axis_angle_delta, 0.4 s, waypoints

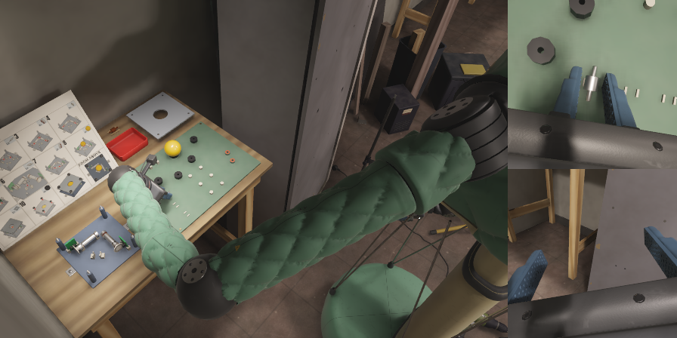R 243 -120 693, 80 58 -14, 59 -73 34, 110. L 720 539 887, 5 -54 -84, -100 -9 0, 25. Base. Camera -17 894 1983, 44 -45 -78, -69 -72 3

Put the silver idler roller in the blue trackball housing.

right position: 0.0 0.0 0.0
left position: 0.0 0.0 0.0; gripper: 1.2
base: 0.0 0.0 0.0
